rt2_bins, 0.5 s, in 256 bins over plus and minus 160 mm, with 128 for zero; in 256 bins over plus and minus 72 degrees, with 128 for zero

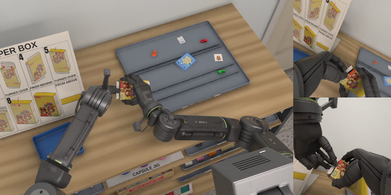R 612 -21 144, 75 34 -58, 67 -34 66, 56, tips 12 5 104, 18 74 106, 3 74 105, -11 73 102, -23 75 92. L 620 5 153, 6 -80 -59, -74 -44 51, 4, tips 13 -31 104, 20 -47 106, 5 -48 105, -8 -34 56, -17 -33 50. Base. Camera 12 292 1182, 44 -30 -85, -51 -86 3

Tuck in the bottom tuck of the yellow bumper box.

0 128 128 128 128 128 128 125 128 128 128 128 128 128 128 128 128 128 128 128 128 128 128 125 126 130 122 131 122 246 127 128 128 128 128 128 128 128 128 128 128 128 128 128 128 128 128 128
